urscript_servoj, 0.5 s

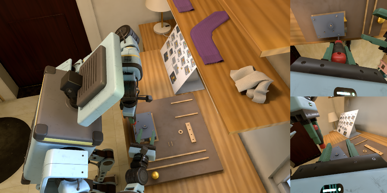R joints 93 71 -78 144 -141 2 -145, 388 -79 205, 33 94 -6, 94 -33 0, 46. L joints 148 16 -91 118 117 -84 84, 334 10 216, 0 0 -100, -29 -96 0, 33. Torso joints 359. Base. Camera 370 -632 1152, 3 63 -78, 99 -14 -7
servoj([1.6219, 1.2396, -1.3601, 2.5076, -2.4642, 0.0413, -2.5341]) # right
rq_move(148) # right
servoj([2.5890, 0.2811, -1.5816, 2.0588, 2.0486, -1.4703, 1.4580]) # left
rq_move(179) # left
set_torso([0.359])
set_base([0.000, 0.000, 0.0000])

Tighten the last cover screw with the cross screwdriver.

servoj([1.6183, 1.2392, -1.3605, 2.5060, -2.4657, 0.0400, -2.5350]) # right
servoj([2.6466, 0.2789, -1.6569, 2.0665, 2.0785, -1.3955, 1.8957]) # left
rq_move(208) # left
set_torso([0.360])
